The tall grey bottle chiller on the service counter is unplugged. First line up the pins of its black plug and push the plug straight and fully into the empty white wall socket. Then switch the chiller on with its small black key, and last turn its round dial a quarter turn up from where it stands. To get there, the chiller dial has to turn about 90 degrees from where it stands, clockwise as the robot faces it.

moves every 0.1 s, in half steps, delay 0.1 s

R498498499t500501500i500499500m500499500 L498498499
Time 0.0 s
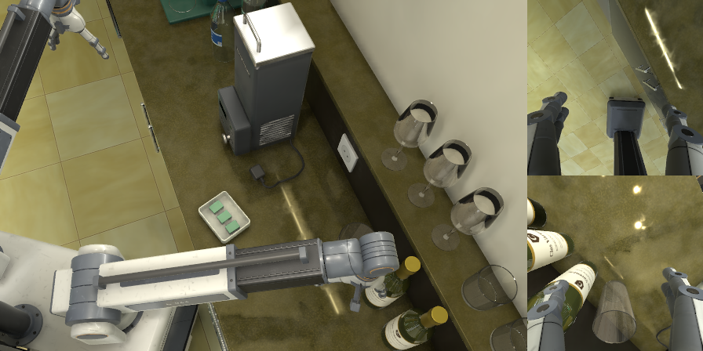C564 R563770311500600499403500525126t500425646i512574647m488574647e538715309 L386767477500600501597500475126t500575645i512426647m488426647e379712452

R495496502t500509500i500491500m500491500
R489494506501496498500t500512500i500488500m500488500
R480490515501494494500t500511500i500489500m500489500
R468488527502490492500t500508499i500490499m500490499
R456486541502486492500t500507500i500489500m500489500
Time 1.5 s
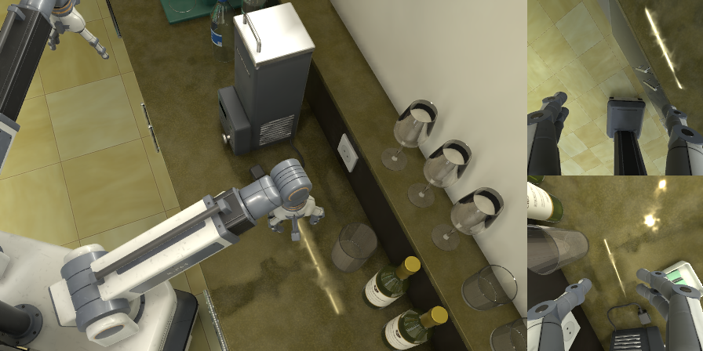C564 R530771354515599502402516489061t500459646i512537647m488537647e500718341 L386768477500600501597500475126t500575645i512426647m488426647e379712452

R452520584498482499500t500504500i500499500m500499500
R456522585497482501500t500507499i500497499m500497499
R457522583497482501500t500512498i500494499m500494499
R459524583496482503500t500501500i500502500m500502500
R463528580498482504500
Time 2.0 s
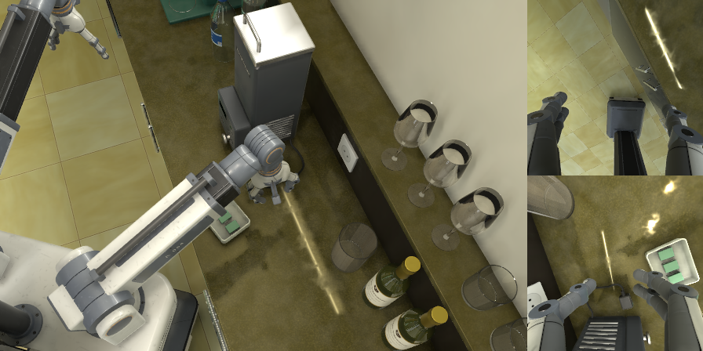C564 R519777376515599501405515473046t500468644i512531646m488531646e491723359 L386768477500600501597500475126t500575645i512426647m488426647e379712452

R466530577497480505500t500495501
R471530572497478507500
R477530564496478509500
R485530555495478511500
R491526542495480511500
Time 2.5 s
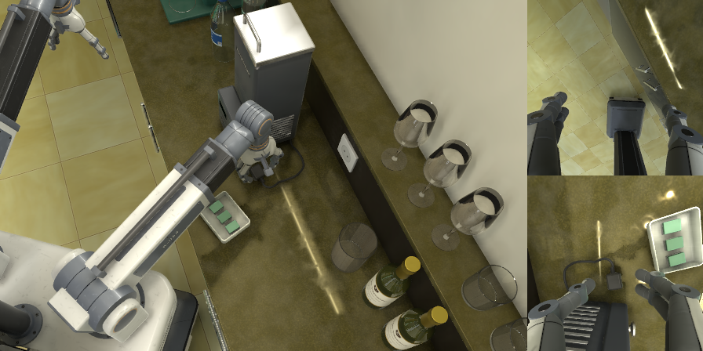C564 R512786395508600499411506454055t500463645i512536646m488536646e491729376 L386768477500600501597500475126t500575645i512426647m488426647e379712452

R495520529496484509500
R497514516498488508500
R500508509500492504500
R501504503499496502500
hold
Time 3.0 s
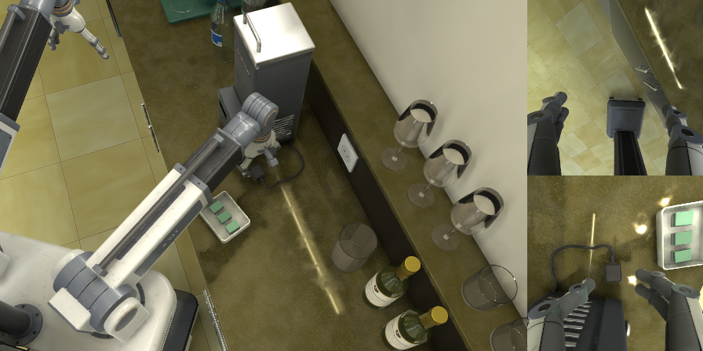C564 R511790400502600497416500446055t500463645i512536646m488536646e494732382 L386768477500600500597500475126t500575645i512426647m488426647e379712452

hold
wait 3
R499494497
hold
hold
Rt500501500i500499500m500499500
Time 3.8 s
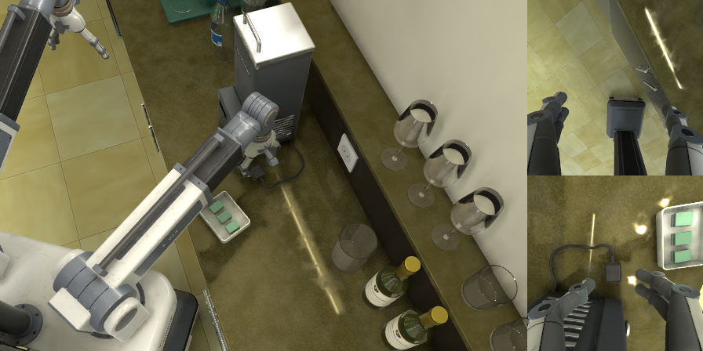C564 R511790400502600497416500446055t500463645i512536646m488536646e494732382 L386768477500600500597500475126t500575645i512426647m488426647e379712452

R499502497t500502500
R498508499t500510498i500493499m500493499
R499520502t500502500i500499500m500499500
R499530502t500510498i500492499m500492499
R499538502t500499501i500499501m500499501
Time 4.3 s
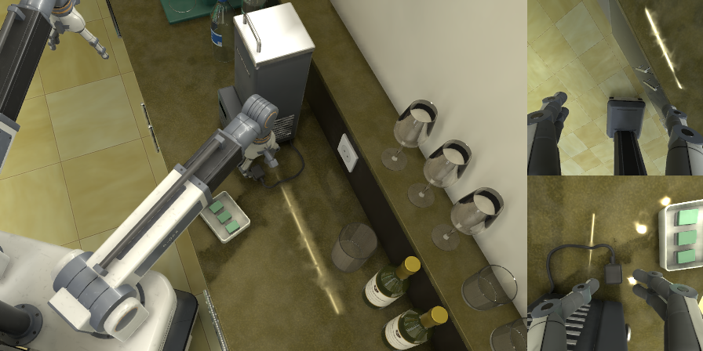C564 R511796400502600496416500446043t500471644i512531646m488531646e494735382 L386768477500600500597500475126t500575645i512426647m488426647e379712452

R498542504t500505500i500496500m500496500
R500540504t500496501i500501500m500501500
R501534503500502500500i500501500m500501500
R499524502
R497514501
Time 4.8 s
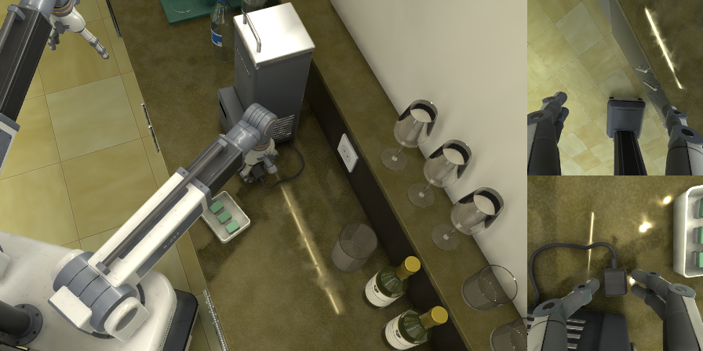C564 R511805401502600496416500446045t500468645i512530646m488530646e494744384 L386768477500600500597500475126t500575645i512426647m488426647e379712452

R498504499
hold
hold
Rt500505500i500495500m500495500
hold
hold
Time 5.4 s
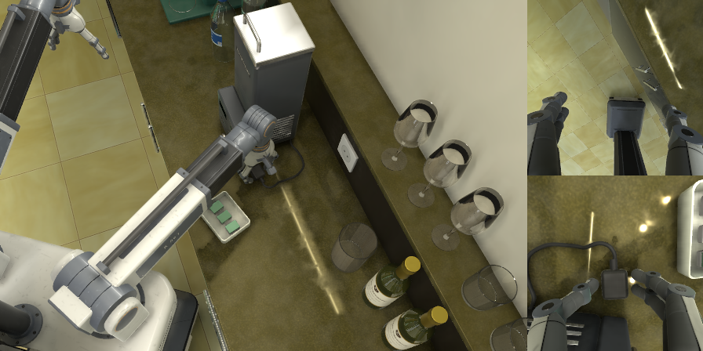C564 R511806402502600496416500446038t500472645i512527646m488527646e494744384 L386768477500600500597500475126t500575645i512426647m488426647e379712452

Rt500504500i500495500m500495500
Rt500504500i500496500m500496500
Rt500504500i500496500m500496500
Rt500501500i500499500m500499500
Rt500509497i500494498m500493498
Rt500518494i500487496m500487496
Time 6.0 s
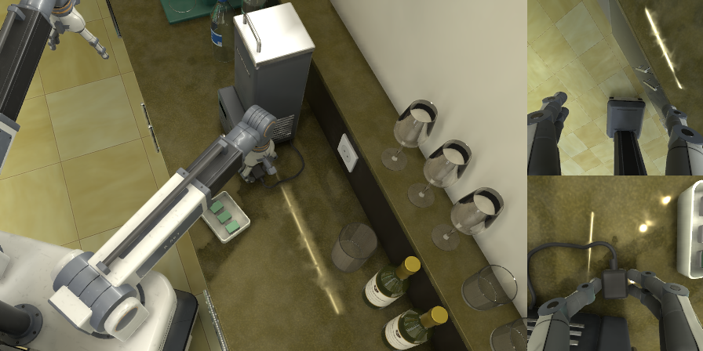C564 R511805402502600496416500446033t500474646i512524647m488524647e494744384 L386768477500600500597500475126t500575645i512426647m488426647e379712452

Rt500524490i500482494m500482494
hold
Ri500481494m500481494
hold
Rt500522492
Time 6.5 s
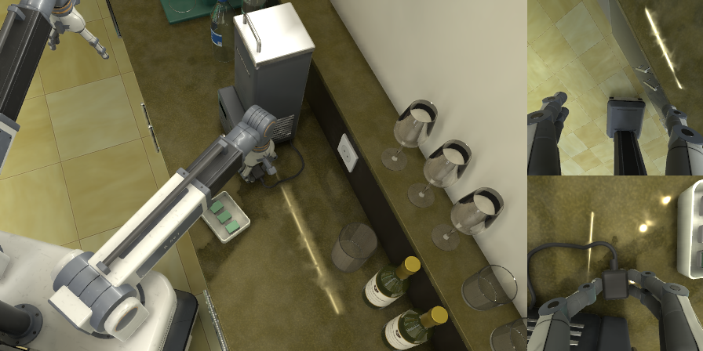C564 R511806402502600496416500446030t500476645i512523646m488524646e494744384 L386768477500600500597500475126t500575645i512426647m488426647e379712452

hold
hold
R499492497
R497486496501502498500
R495478497502508496500
R495472497503516493500
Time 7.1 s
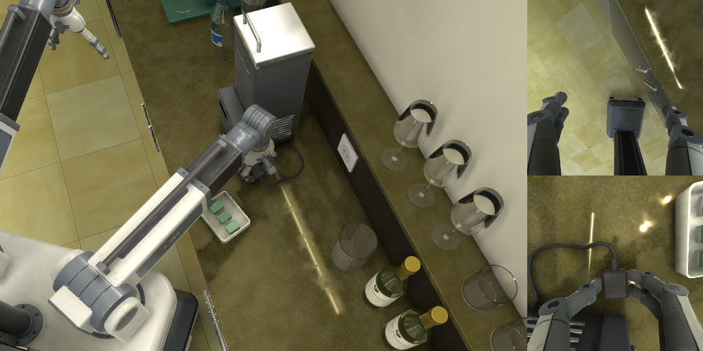C564 R511803401504600497414502450030t500476645i512523646m488523646e493743383 L386768477500600500597500475126t500575645i512426647m488426647e379712452

R496470498506528487500
R497472496510540483500
R500478500516550481500
R508486502520558476500
R515492505523560473500
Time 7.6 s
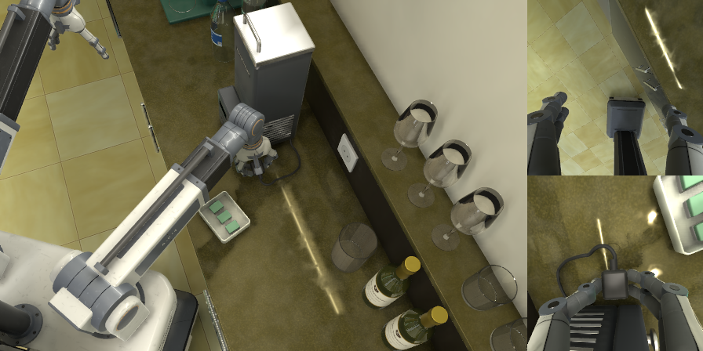C564 R512798402519598504403519485030t500476645i512523646m488523646e485739379 L386768477500600500597500475126t500575645i512426647m488426647e379712452

R521498507529558471500
R524502509531554472500
R532504508533550471500
R536504508536546470500
R538504509538540471500
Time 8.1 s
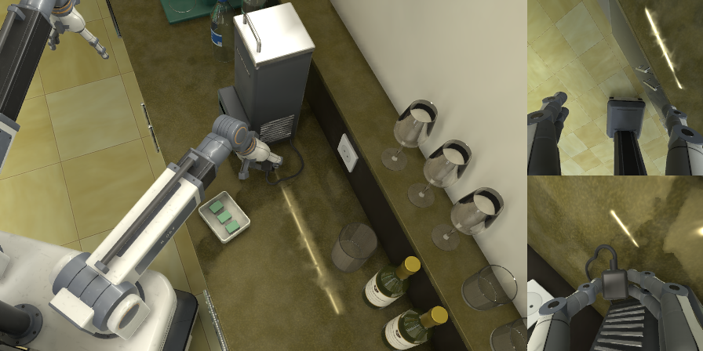C564 R520799405547587515416539538030t500476645i512523646m488523646e477745374 L386768477500600500597500474126t500575645i512426647m488426647e379712452

R540504505538536471500
R542502504540532472500
R544500501540528472500
R545496499540524472500
R544494496540520472500
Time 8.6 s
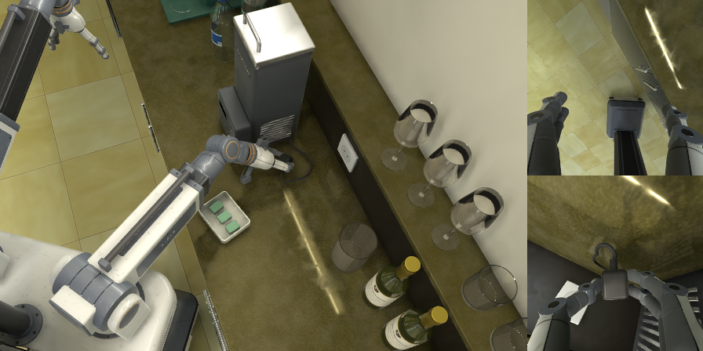C564 R532799407572565526441537572030t500476645i512523646m488523646e474756370 L386768477500600500597500475126t500575645i512426647m488426647e379712452

R545492494540518472500
R548488492541516473500
R552484489541514473500
R551480486541512473500
R551476484540510475500
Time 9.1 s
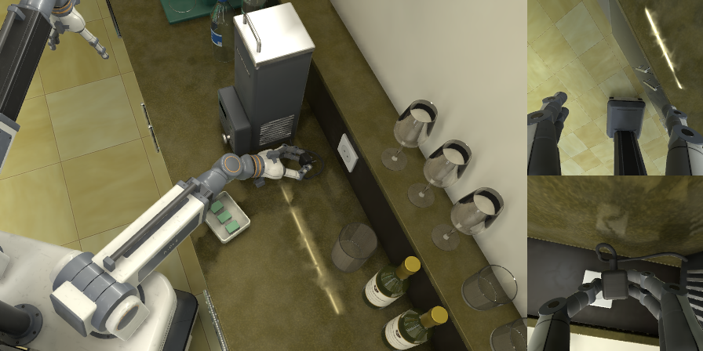C564 R547795405589531534460517590030t500476645i512523646m488523646e477768365 L386768477500600500597500475126t500575645i512426647m488426647e379712452

R548474483538506476500
R541476484533504480500
R530480488525502485500
R519482491516502490500
R510488493510502493500
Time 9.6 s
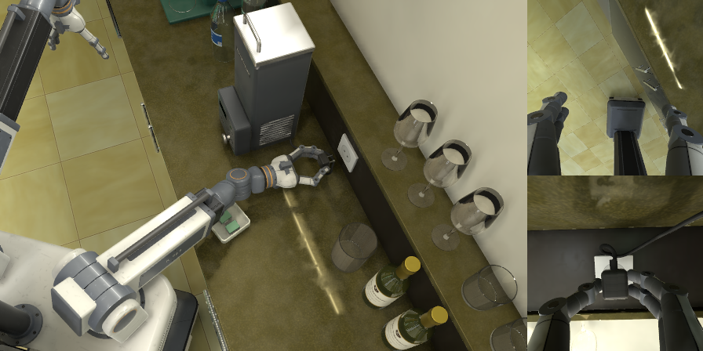C564 R555791402592512537463502593030t500476645i512523646m488523646e483774362 L386768477500600500597500475126t500575645i512426647m488426647e379712452

R504492495
hold
hold
hold
R502496501
R508496502
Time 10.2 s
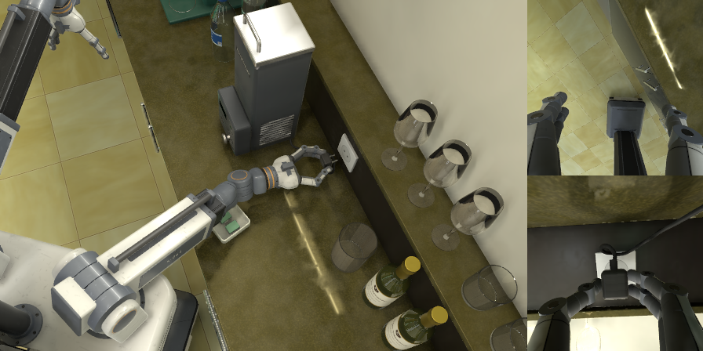C564 R556790402593511536464500593030t500476645i512523646m488523646e483775362 L386768477500600500597500474126t500575645i512426647m488426647e379712452

R517496506502500501500
R522496510
R522496510501502503500
R520496509
R517496506
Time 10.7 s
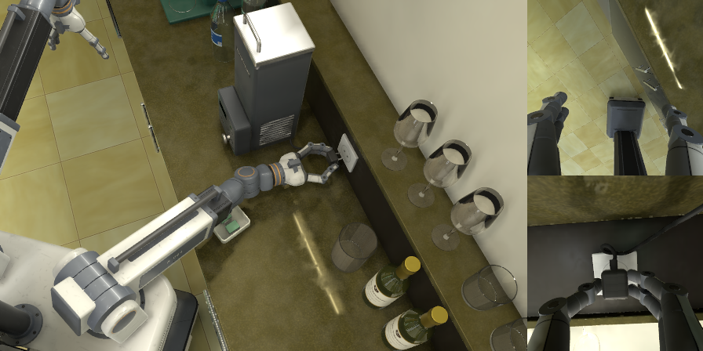C564 R561790405593512536464499593030t500476645i512523646m488523646e488774365 L386768477500600500597500475126t500575645i512426647m488426647e379712452

R514496504
R512496503
R514496504
R518496504
R523498507
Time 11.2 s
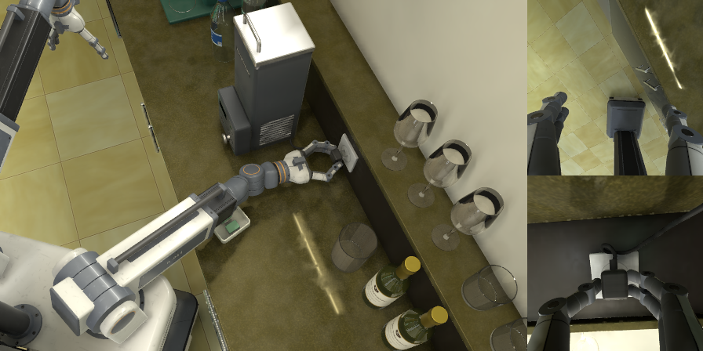C564 R563790406593512536464499593030t500476645i512522646m488523646e490775366 L385767476500600501597500475126t500575645i512426647m488426647e379712452

R529498509
R534498512
R541498512
R544500514
R539500511
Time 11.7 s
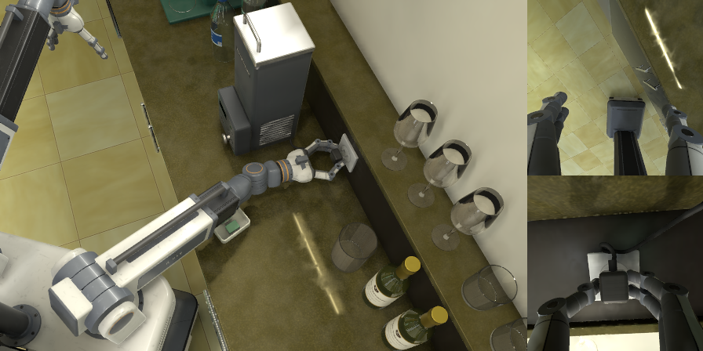C564 R567790407593512536464499593027t500476645i512522645m488519645e493775368 L385767477500600501597500474126t500575645i512426647m488426647e379712453

L503498499
R515498505t500520492i500480494m500490497
Rt500509497i500490498m500494500
R505498498t500506499i500494499m500494501 L499498497
Rt500506499i500494499 L501498498
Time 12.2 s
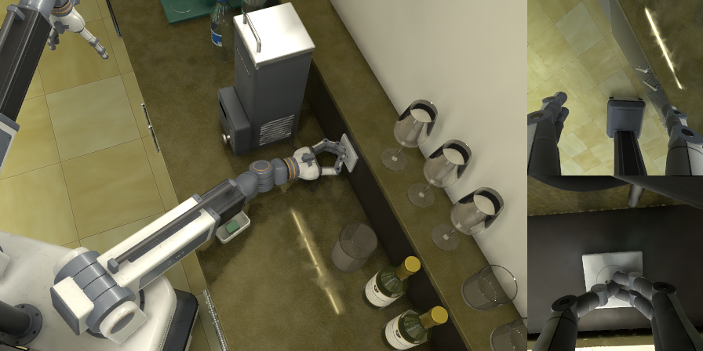C564 R569790408593512536464499593000t500497638i512505642m488505640e496775369 L385767477500600501597500475126t500575645i512426647m488426647e379712452

Rt500507498i500493498m500494500
Rt500508497i500492498m500493499
R501498498500500500500t500509496i500492497m500492499
Rt500509496i500492497
Rt500510495i500491496m500491497
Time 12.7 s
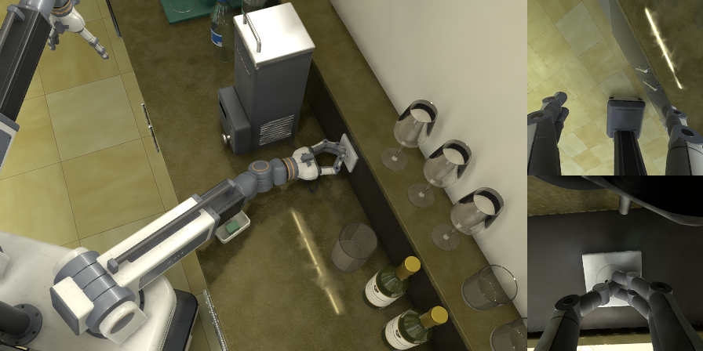C564 R569790408593511536464500593000t500498640i512504643m488503642e495775369 L386768477500600500597500474126t500575645i512426647m488426647e379712452

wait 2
Rt500509495i500492497m500492498
Rt500503498i500497499m500497500
Rt500497501i500502501m500502502
Rt500492503i500505502m500506503
R501498498499500502500t500489504i500509503m500510504
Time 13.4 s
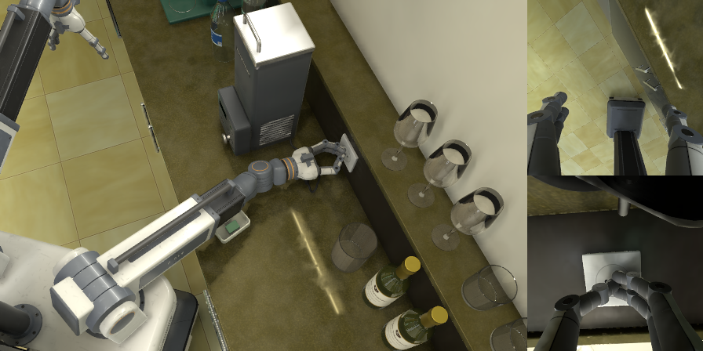C564 R569790408593511536464499593000t500495641i512505644m488504642e495775369 L386768477500600500597500474126t500575645i512426647m488426647e379712452

R497498496499500506500t500479504i500518503m500520505
R489496495497500512500t500474503i500527502m500529504
R482494492494500517500t500478502i500525501m500525503
R474494490491500524500t500483500m500523501
R470492488489500528500t500491500m500512500
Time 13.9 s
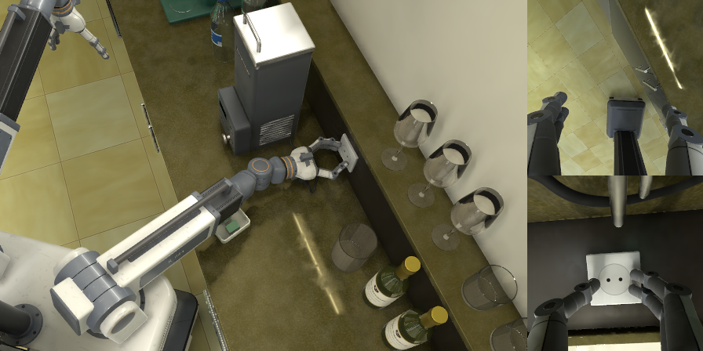C564 R565790406590527535464499593052t500465645i512535647m488534647e493769367 L386768477500600500597500475126t500575645i512426647m488426647e379712453

R471492491487500532500t500496500m500506500
R475494493487500533500i500500499m500501500
R478494496486498535500m500499500
R478494494486498535500
R478494494488498534500
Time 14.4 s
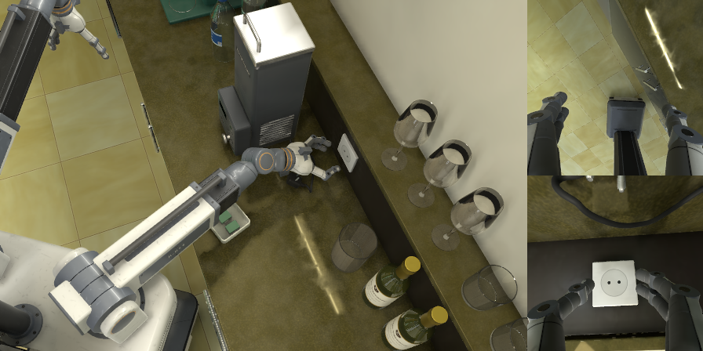C564 R559789405579553530464500593056t500463645i512535646m488537647e493754368 L386768477500600500597500475126t500575645i512426647m488426647e379712452

R477494493488500534500
R478494494487500532500
R482494496489498528500
R486494496493498521500
R491496496495500515500
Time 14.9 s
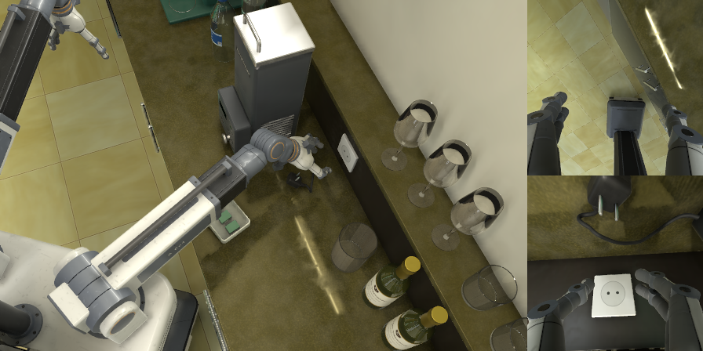C564 R554789404562574525463500593056t500463645i512535646m488536647e498743370 L386768477500600500597500475126t500575645i512426647m488426647e379712452

R495496497
hold
hold
R493498497501504498500
R485500495500508496500
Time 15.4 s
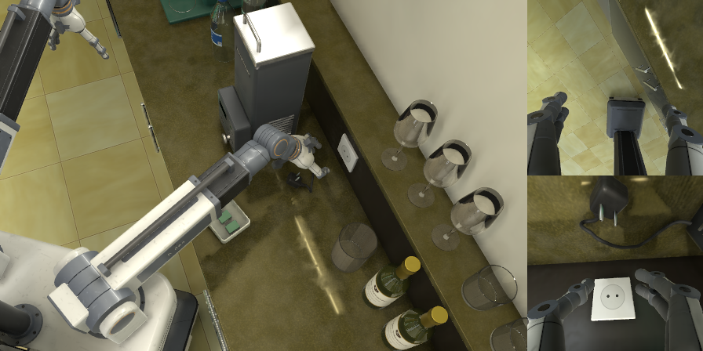C564 R553789403561576523466500594056t500463645i512535646m488536647e498742371 L386768477500600500597500475126t500575645i512426647m488426647e379712452

R471502491502512492500
R459506489501518487500
R450508488503522484500
R444512487503524484500
R444518487503524484500
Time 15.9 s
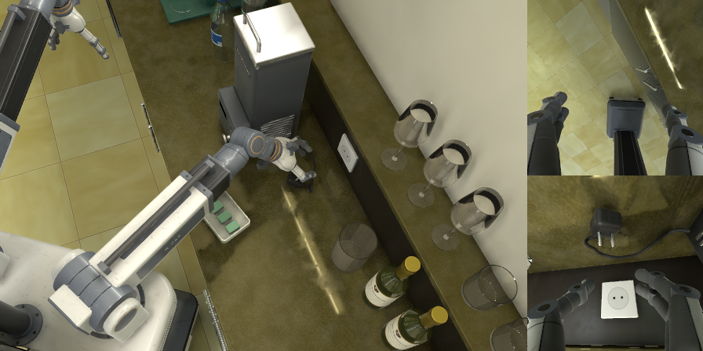C564 R543791401572568514480501598056t500463645i512535646m488536647e483748372 L386768477500600500597500475126t500575645i512426647m488426647e379712452

R447524486503522484500
R454526490502520486500
R460524492502516490500
R472516494501512494500
R481510493500508496500
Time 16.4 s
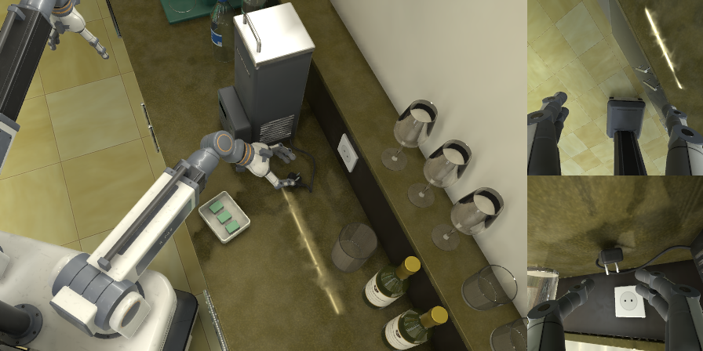C564 R532797398580560503496500600056t500463645i512535646m488536647e470757374 L386768477500600500597500474126t500575645i512426647m488426647e379712452

hold
hold
hold
R503502499500504500500t500502500i500499500m500498500
R506506501500506500500t500509499i500494500m500493499
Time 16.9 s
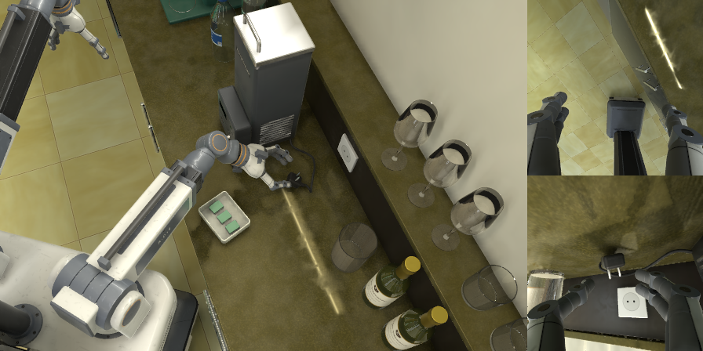C564 R531798398581559501499500600056t500463645i512535646m488536647e469758375 L386768477500600500597500475126t500575645i512426647m488426647e379712452

R514514504497510501500t500502500i500498500m500498500
R518520504497514501500t500509498i500492499m500492499
R519526502497514501500t500499500i500499500m500499500
R514528498498510499500
R510526493500506500500t500497501m500502500
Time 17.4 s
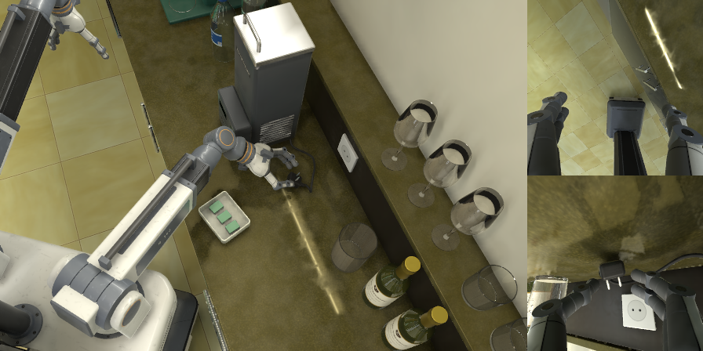C564 R535804399580559491509502600045t500468645i512530646m488530646e474763382 L386768477500600500597500475126t500575645i512426647m488426647e379712452

R506522492
R503514493i500501500
R500508496
R499502497
hold
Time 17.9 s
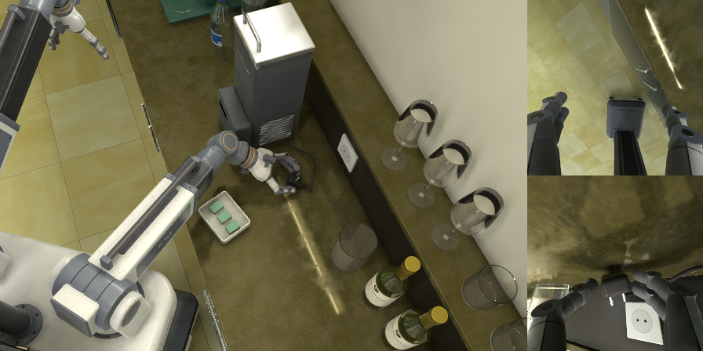C564 R536809398580559491510502599048t500467645i512532646m488532646e475766382 L386768477500600500597500475126t500575645i512426647m488426647e379712452

hold
Rt500505500i500495500m500496500
hold
R499498497m500496500
Rt500505500i500496500m500496500
Rt500505500i500496500m500496500
Ri500496500m500496500
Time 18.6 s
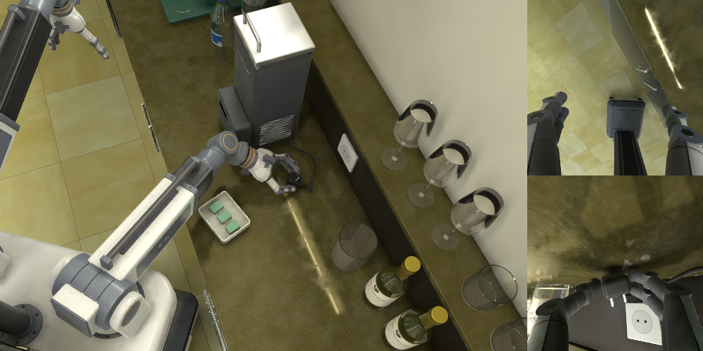C564 R536809397580559491510502599036t500473645i512525646m488527646e475766381 L386768477500600500597500475126t500575645i512426647m488426647e379712452

Rt500499500i500496500m500501500
Rt500503499i500499500m500499500
Rt500510498i500495499m500494499
Rt500516495i500491497m500489497
R498498499t500517494i500488496m500487496
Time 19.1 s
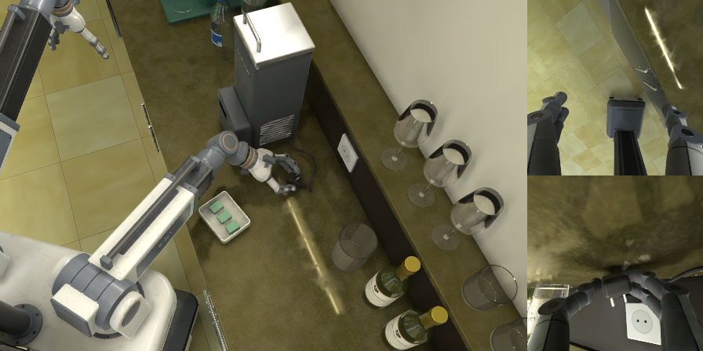C564 R536809397580559491510502599032t500476645i512524646m488526646e475766381 L386768477500600500597500475126t500575645i512426647m488426647e379712452

Rt500517494i500487496m500486496
Rm500487497
Rt500516495
R499498497
hold
R499494497498500499500
R498490499496498500500
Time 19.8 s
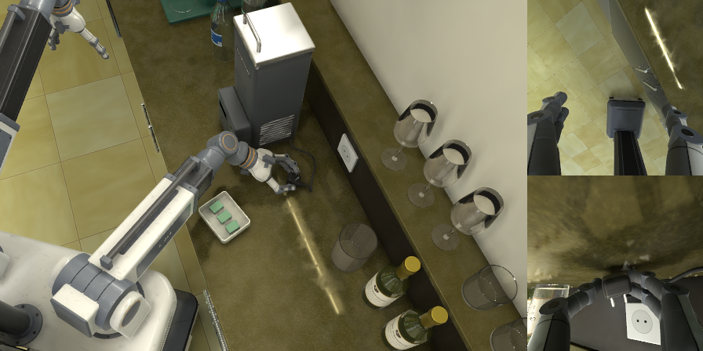C564 R536809397580559491510502599031t500476645i512524646m488525646e475766382 L386768477500600500597500475126t500575645i512426647m488426647e379712452

R496486498491494500500
R495480496482488500500
R495478496471482500500
R495476496460476501500
R495478497451470501500
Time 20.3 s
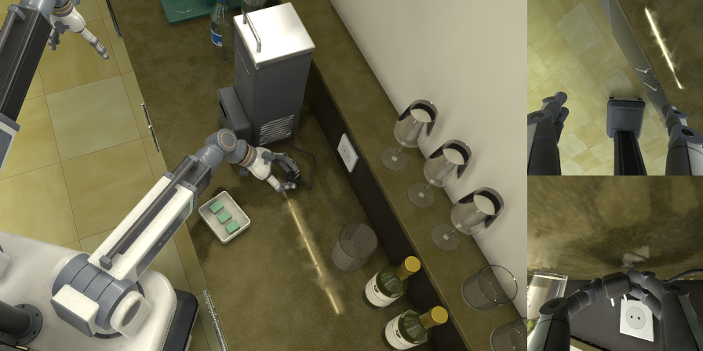C564 R535804397581557489497523597031t500476645i512523646m488526646e473764382 L386768477500600500597500475126t500575645i512426647m488426647e379712452

R493480497445466501500
R494484495440464501500
R494486495437464502500
R492486494437464504500
R492488494437466504500
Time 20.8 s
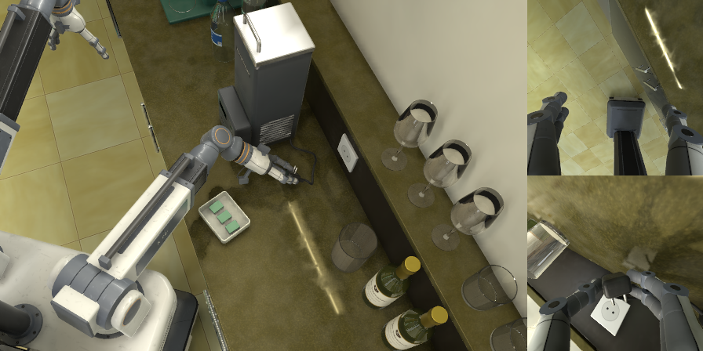C564 R534801396585551485470569566031t500476645i512524646m488526646e470764383 L386768477500600500597500475126t500575645i512426647m488426647e379712452

R492490494438466504500
R491494496438466504500
R492496494437468504500
R492496494436468505500
R492498494436470505500
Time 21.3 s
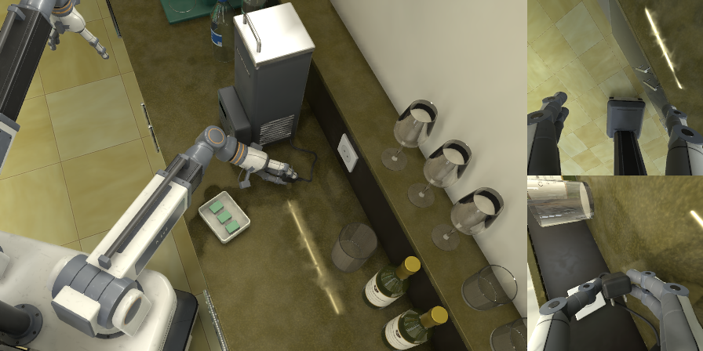C564 R532799395588545483455589507031t500476645i512523646m488526646e467766383 L386768477500600500597500475126t500575645i512426647m488426647e379712452

R490500493436470505500
R492502494436470505500
R492504494435470507500
R492508494435472507500
R493508497433474506500
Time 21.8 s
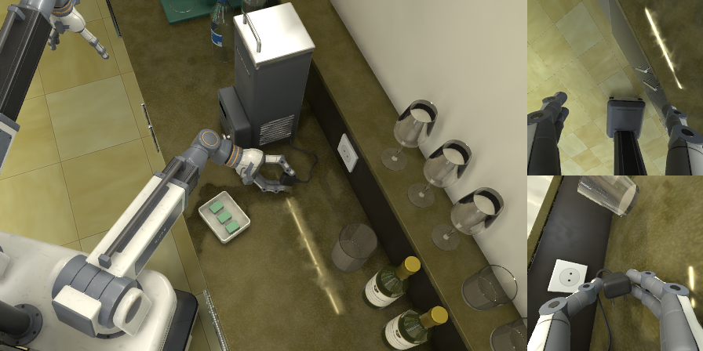C564 R530800394590540482457576451031t500476645i512523646m488525646e465770382 L386768477500600500597500475126t500575645i512426647m488426647e379712452

R493508497433474506500
R494512495435474507500
R495514496435474507500
R497514496435476507500
R497514496442478506500
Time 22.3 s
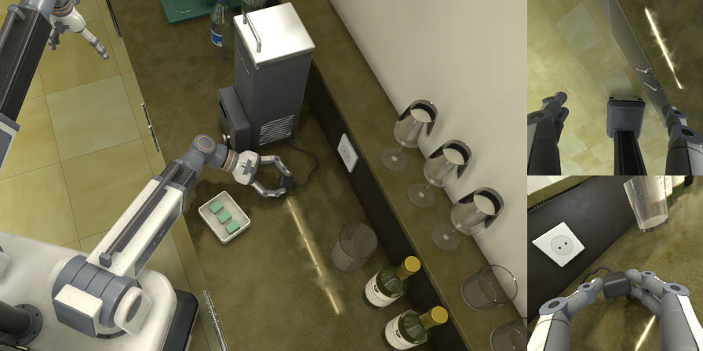C564 R529804393593532480472524407031t500476645i512523646m488525646e463776382 L386768477500600500597500475126t500575645i512426647m488426647e379712452

R496512498452482504500
R496508498463486503500
R498504499476492504500
R499502497488496503500
hold
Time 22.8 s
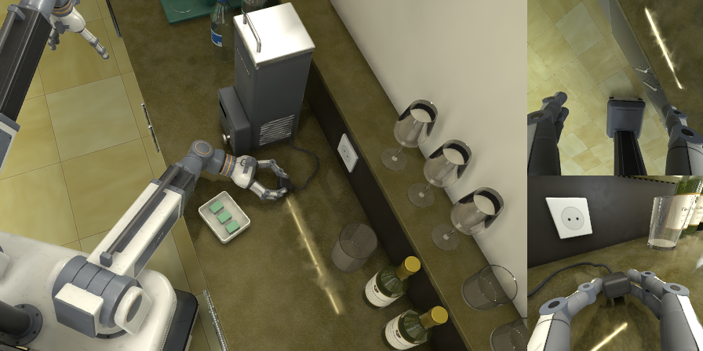C564 R528807393594529481482495402031t500476645i512523646m488525646e462780382 L386768477500600500597500475126t500575645i512426647m488426647e379712452

hold
hold
R500498500502498501500
R500498500505498503500
R499500497509500504500
R499500497514500504500
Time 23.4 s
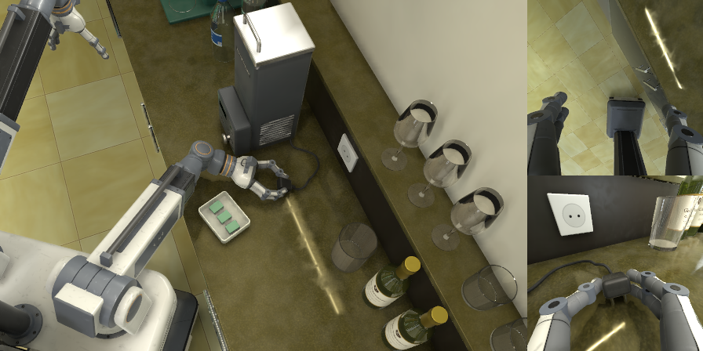C564 R528807393594530482482497402031t500476645i512523646m488525646e462779381 L386768477500600500597500475126t500575645i512426647m488426647e379712452

R499500497512500503500
R499498497507500503500
hold
hold
Rt500512496i500491498m500490497
